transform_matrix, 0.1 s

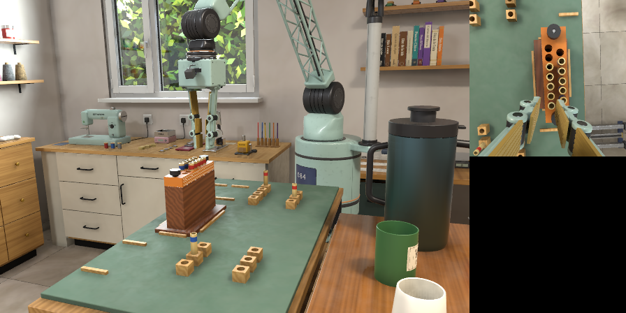R 749 199 248, 1 -1 -100, 42 -91 1, 30. Base. Camera 1356 1271 453, -55 -81 -20, -83 56 -3
matrix: 0.908 0.418 0.012 0.749 0.418 -0.908 -0.007 0.199 0.008 0.012 -1.000 0.248; gripper: 0.030
base: 0.000 0.000 0.000

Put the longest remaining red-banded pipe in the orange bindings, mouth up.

matrix: 0.860 0.511 -0.005 0.696 0.511 -0.859 -0.013 0.186 -0.011 0.009 -1.000 0.235
